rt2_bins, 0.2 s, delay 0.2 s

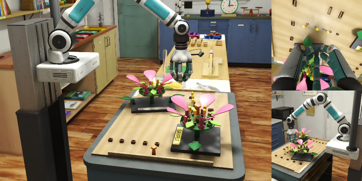R 626 114 168, 2 1 -100, -60 -80 -2, 22, tips 0 -19 146, 18 -6 147, 11 15 146, -11 16 147, -18 -6 146. Base. Camera 770 -1396 634, -23 92 -33, 97 23 -3

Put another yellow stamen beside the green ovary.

0 141 117 110 128 129 130 218 128 128 128 128 128 128 128 128 128 128 128 128 128 128 128 128 128 128
